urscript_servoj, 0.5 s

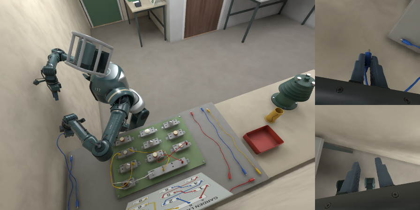R joints 119 60 -89 131 95 -90 -114, 385 -198 275, 42 4 -91, 11 -99 1, 30. L joints 96 46 -91 127 67 -64 76, 445 70 180, 49 -37 -79, 27 93 -27, 12. Torso joints 364. Base. Camera 167 822 1005, -32 -50 -80, -77 63 -9
servoj([2.0744, 1.0390, -1.5460, 2.2947, 1.6657, -1.5718, -1.9842]) # right
rq_move(185) # right
servoj([1.6722, 0.8098, -1.5866, 2.2235, 1.1688, -1.1191, 1.3327]) # left
rq_move(227) # left
set_torso([0.364])
set_base([0.000, 0.000, 0.0000])

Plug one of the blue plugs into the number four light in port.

servoj([2.0694, 1.0413, -1.5496, 2.3001, 1.6588, -1.5664, -1.9815]) # right
servoj([1.7628, 0.6491, -1.5993, 2.2880, 1.0574, -1.2997, 1.3101]) # left
rq_move(254) # left
set_torso([0.368])
